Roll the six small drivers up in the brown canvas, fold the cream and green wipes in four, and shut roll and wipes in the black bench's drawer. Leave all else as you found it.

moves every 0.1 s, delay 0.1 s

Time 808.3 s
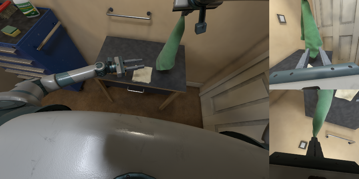C565 R554568373520564574402514515002e624527314 L513633357597507523523500403039e374615301

hold
hold
hold
hold
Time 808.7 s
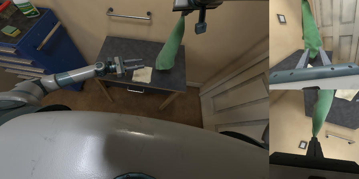C565 R554568373520564574402514515002e624527314 L513633357597507523523500403039e374615301

hold
hold
hold
hold
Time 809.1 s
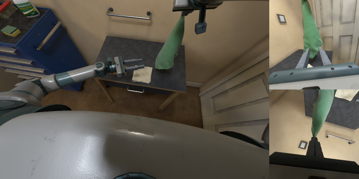C565 R554568373520564574402514515002e624527314 L513633357597507523523500403039e374615301

hold
hold
hold
hold
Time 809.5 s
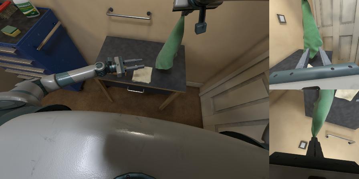C565 R554568373520564574402514515002e624527314 L513633357597507523523500403039e374615301

hold
hold
hold
hold
